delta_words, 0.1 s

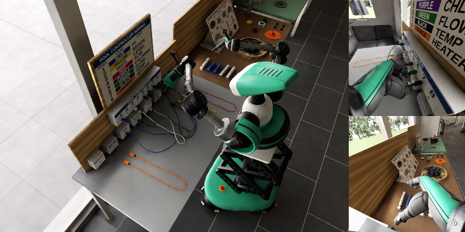R 288 1090 1437, -60 71 36, 52 0 85, 96, tips 15 -12 123, 21 106 124, 4 106 125, -13 107 122, -28 104 102. L -86 1110 1090, -53 80 30, 50 0 87, 13, tips 15 -27 124, 15 -67 126, 6 -43 73, -10 -41 65, -21 -40 59. Base. Camera 1353, 0 79 61, 100 0 0

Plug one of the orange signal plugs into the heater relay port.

R right 0t500500500i500500500m500500500r500500500l500500500 L right 26 up 8 near 17 tipaway 0 open 1t499500500i500500499m500499502r500501500l500501501 B500500500
